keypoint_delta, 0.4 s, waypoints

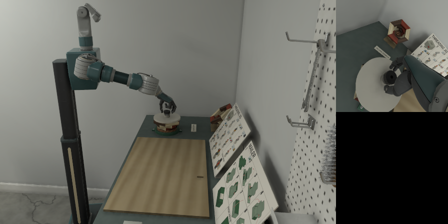R -5 641 1745, 1 100 0, 100 -1 -2, 53, tips 15 13 124, 24 80 125, 6 81 125, -10 40 62, -21 39 56. Base. Camera 1648, 0 35 94, 100 0 0

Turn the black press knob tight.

R499500500525500451474500552t500500500i500500500m500500500r500500503l500500503 B500499500
